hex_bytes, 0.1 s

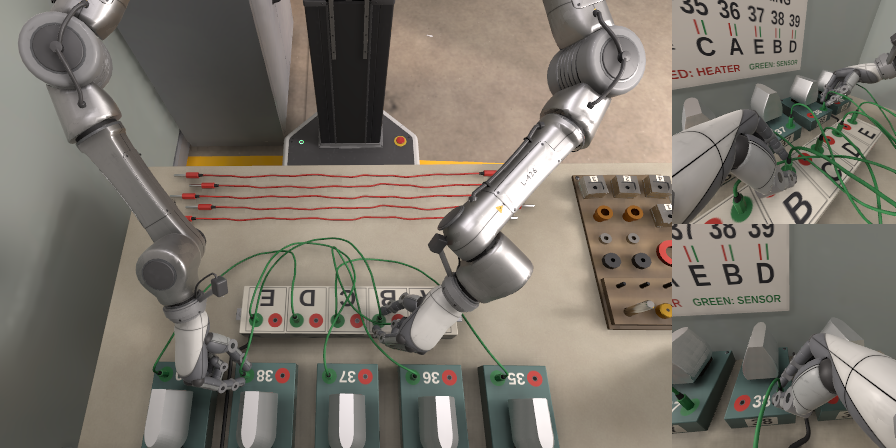R -194 770 58, 54 82 -20, -35 1 -94, 2, tips 16 37 135, 18 63 136, 7 47 73, -11 45 64. L 54 769 147, -54 81 22, 39 0 92, 9, tips 16 -33 134, 17 -69 136, 7 -47 79, -11 -43 71. Base. Camera 844, -3 92 40, 100 4 0

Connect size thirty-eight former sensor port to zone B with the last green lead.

8207F8751800800800EB780C7EB8008018187FD80080080D8007F381A81780674F800800800EA8800800800800800800800800800800800800800800800
